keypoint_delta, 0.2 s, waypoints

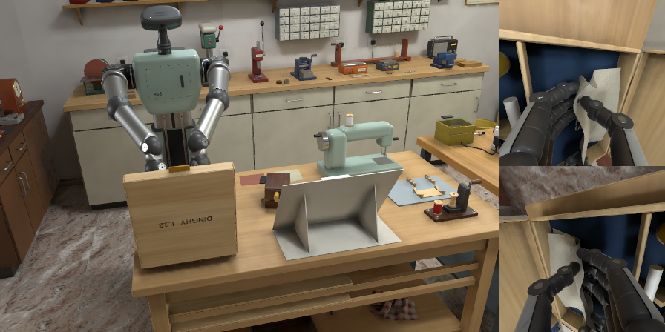R -337 835 1282, 10 87 -47, -17 49 86, 1, tips 0 -12 145, 23 1 146, 0 7 148, -23 0 147. L -187 842 1317, 8 88 -47, 19 -47 -86, 0, tips 0 6 143, 23 -8 145, 0 -12 147, -23 -7 145. Base. Camera 1675, -2 41 91, 100 4 0

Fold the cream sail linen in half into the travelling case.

R501499500498504505500499497t500506497i500500500m500493497r500497498 L499500500500502505502498498t500498499i500501499m500504498r500501499 B500500500
